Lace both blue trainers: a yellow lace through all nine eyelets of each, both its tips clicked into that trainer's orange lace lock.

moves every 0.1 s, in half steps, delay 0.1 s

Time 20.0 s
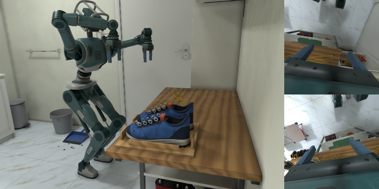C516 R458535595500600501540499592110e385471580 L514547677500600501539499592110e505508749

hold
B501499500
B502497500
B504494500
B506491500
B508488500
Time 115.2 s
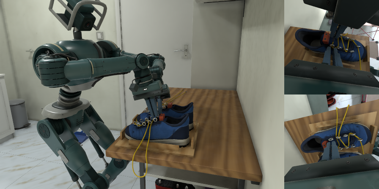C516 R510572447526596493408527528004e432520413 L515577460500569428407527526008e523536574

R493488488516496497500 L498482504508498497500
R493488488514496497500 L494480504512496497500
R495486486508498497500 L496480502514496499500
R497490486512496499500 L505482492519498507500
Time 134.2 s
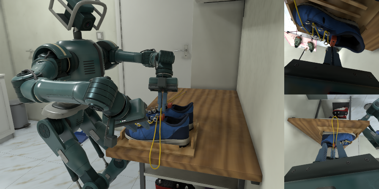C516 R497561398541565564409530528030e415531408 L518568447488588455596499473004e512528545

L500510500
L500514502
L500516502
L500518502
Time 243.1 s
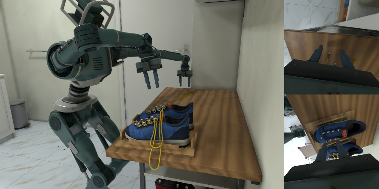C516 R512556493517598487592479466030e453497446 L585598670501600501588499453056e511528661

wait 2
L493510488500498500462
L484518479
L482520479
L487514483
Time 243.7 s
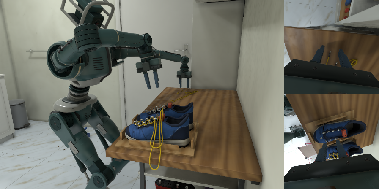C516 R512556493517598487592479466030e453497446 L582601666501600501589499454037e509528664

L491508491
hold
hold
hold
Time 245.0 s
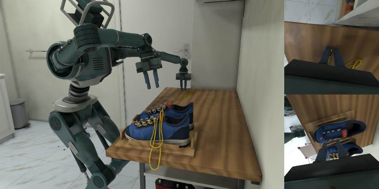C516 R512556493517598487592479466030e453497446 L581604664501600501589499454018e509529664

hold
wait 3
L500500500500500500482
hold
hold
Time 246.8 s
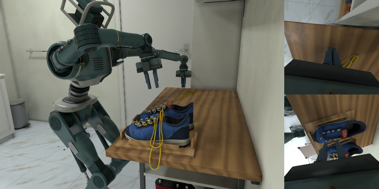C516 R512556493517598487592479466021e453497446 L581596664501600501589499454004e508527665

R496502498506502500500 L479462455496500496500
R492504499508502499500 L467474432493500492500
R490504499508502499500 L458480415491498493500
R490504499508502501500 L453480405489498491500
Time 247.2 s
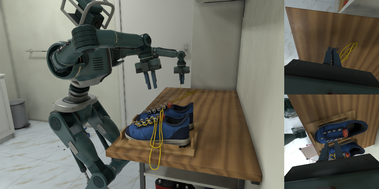C516 R511556493517598491591480464018e451498444 L576589653506600497589494454004e501524670

R490506497510502501500 L451482401487500491500
R490506497510502499500 L451482399487500491500
R490504499510502499500 L451482399489500493500
R490504499510502499500 L451482399489500493500
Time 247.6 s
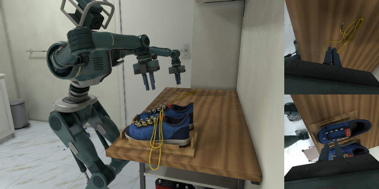C516 R509557493517598497591483461018e448500441 L565585632513599490588484455004e495523675

R488504499510502501500 L453482401489500491500
R488504499510502501500 L453480399487498491500
R490504499510502499500 L451480399487498491500
R490506497510502499500 L451482399489500491500
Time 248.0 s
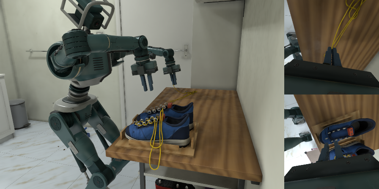C516 R506558493517598504590486459018e444502439 L555581611519597482587475458004e493523676

R490506497510502501500 L451484401489500491500
R490508499510502501500 L451486401489500491500
R490510499510502499500 L451488399489500491500
R488514497510502499500 L451492399489500491500e552498464
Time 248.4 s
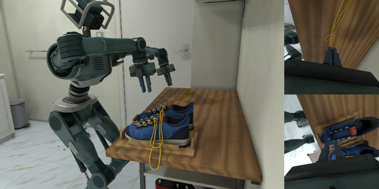C516 R504560492517598512589489456018e440505435 L543577588527593475585465461004e500524671

R490516497510502499500 L453496399489500491500e559498454
R490518499510504501500 L453498399489500491500e564502443
R490518499510502501500 L451500399489498491500e569510429
R490516499510502499500 L449498399489498491500e571510421
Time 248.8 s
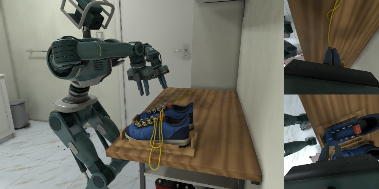C516 R502563492518597519588493454018e436509433 L533576567534589468582456464004e514525659

R488518497510502499500 L449498399489500491500
R488518497510502499500 L451498399487500491500
R490518497510502501500 L451498399487498491500
R490518499510502501500 L449498399489498489500
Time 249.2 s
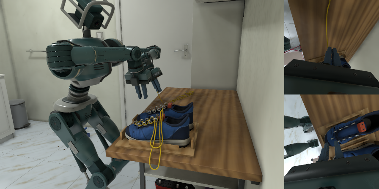C516 R500566491518595524588495452018e432511431 L523576548539584462579449468004e524527643

R490518499510502499500 L449498399489500489500e537518365
R488518499510502499500 L451498399489500491500
R490518503508502499500 L453498403491500493500
R495518508508502501500 L455502409491500493500
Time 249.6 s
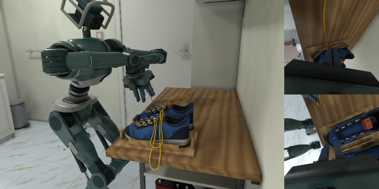C516 R497570491519593531587499451018e428515429 L513576527545578456576441472004e532532615

R501522520 L464510420
R508524530502500500500 L473516432
R508522531 L482514447
R506516524 L485512461
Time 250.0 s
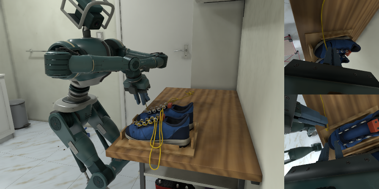C516 R498576496519592533587500450018e431518430 L505578510547575454574438474004e529537591

R503508514 L492506478
hold
L500500500
hold
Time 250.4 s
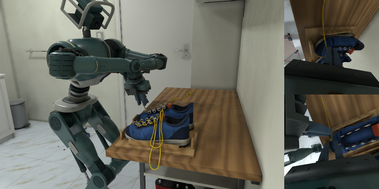C516 R499577498519592533587500450018e433518431 L504579507547575454574438474004e529537588

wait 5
R505504508
R509508515e519498507
R509508517502502500500e517498507
R509506513e512498505 Le502494500
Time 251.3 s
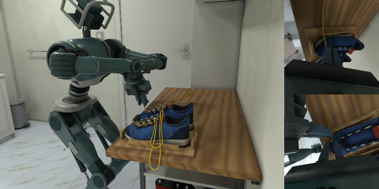C516 R500578500519592533587500450018e436518432 L504579507547575454574438474004e529537588

hold
hold
hold
R500500500500500498482
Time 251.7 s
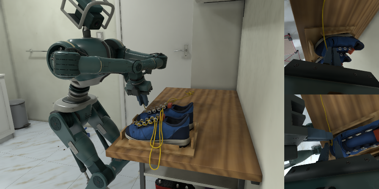C516 R501578501519592534586501449018e437518432 L504579507547575454574438474004e529537588

hold
hold
R500500500
hold
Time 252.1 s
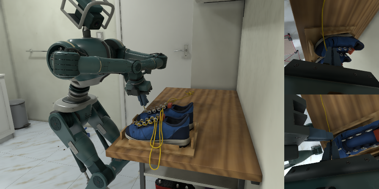C516 R501578501520592534586500449004e436518432 L504579507547575454574438474004e529537588

hold
hold
L500500500500500500510
L500500500500500500506
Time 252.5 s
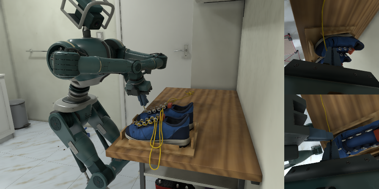C516 R501578501520592534586500449004e436518432 L504579507547575454574438474004e529537588

hold
hold
R500500498 L500500500498500502512
R497500490500496496500 L500498498499502510500
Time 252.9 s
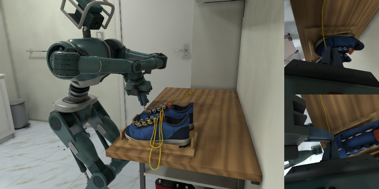C516 R501578501520592534586500449004e436518432 L504579507547575454574438474010e529537588

R495502480501492492500 L500498494500502522500
R492502474503488488500 L499498492498504530500
R492502470503486488500 L497498490497506536500
R492500469503484486500 L499496490497506538500
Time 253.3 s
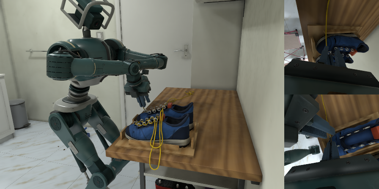C516 R500578497524590536589495455004e431519430 L504579506533581452583451473022e529538592

R492502469503484486500 L497496490499506538500
R492502470503486486500 L497498492499506536500
R494502472503490488500 L497498492498504530500
R494506474501492492500 L497504486497502520500
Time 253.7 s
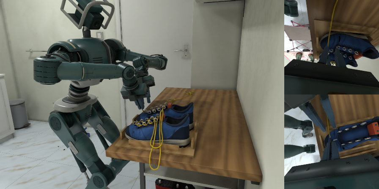C516 R498579491529587541592486464004e421521428 L504578504508587451592474470022e530540598

R494512472 L497510480499502512500
R491514465 L496516478
R489510453500500500500 L497514482
R486504441 L497508490
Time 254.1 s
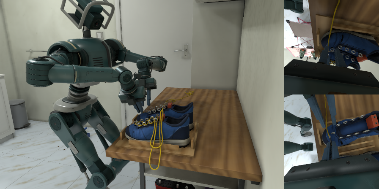C516 R496581484530586542593483467004e415523427 L503580500501587450593482469022e529542597

R488500443
R498498468
R510500499 L500500500
R522502533 L500502498
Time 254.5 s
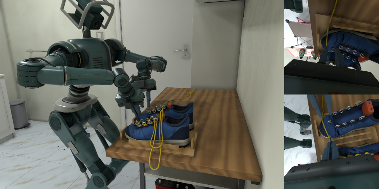C516 R495581475530585542593483467004e409524426 L503581500501587450593481469022e529543596

R528502550e548496503 L500504496
R521504549e542492503 L500506496
R512504533 L500506498
R505502516
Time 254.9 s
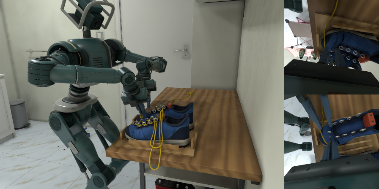C516 R499582484530586542593484467004e417523427 L503582499501587450593481469022e529543596

hold
hold
hold
hold
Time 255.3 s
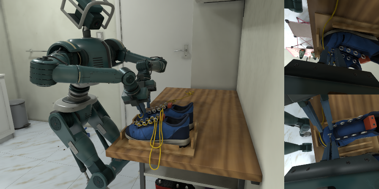C516 R500582485530586542593483467004e418523427 L503582499501587450593481469022e529544596

hold
hold
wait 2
R502508504 L504500496498502502488
R502514506 L507500491
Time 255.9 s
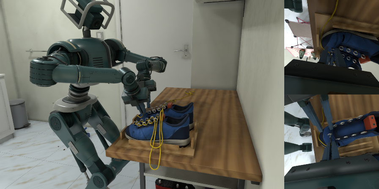C516 R500582485530586542593483467004e419523427 L503582499500586450593481469017e529544596

R503512508 L508506493
R502506506 L504514496
R505504510 L502518496
R505504514 L502516496
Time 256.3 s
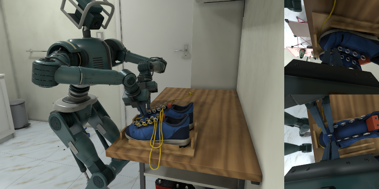C516 R501584486530586542593483467004e420524427 L504584498500586449593482468010e528544596

R505502518 L502512496
R505502518 L502508498
R507502514
R505502510
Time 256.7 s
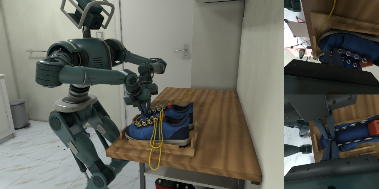C516 R502584490530586542593483467004e423524428 L504586497500586449593482468010e528546595

R502502506502500500500
hold
hold
L502500500500500500490
